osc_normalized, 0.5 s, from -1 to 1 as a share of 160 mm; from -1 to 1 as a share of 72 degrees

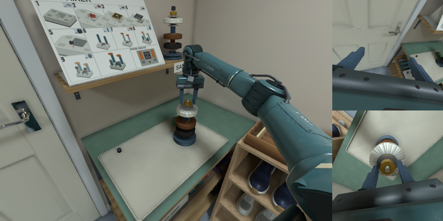R 590 -391 231, 0 1 -100, 38 93 1, 47. L 354 430 428, 86 -16 -48, -16 -99 5, 110. Base. Head -27 32. Camera 109 -40 552, 76 -38 -53, -45 -89 0

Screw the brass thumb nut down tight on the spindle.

[0.000, 0.000, 0.000, 0.000, 0.000, 0.000, 1.00, 0.000, 0.000, 0.000, 0.000, 0.000, 0.000, -1.00, 0.000, 0.000, 0.000, 0.000, 0.000]
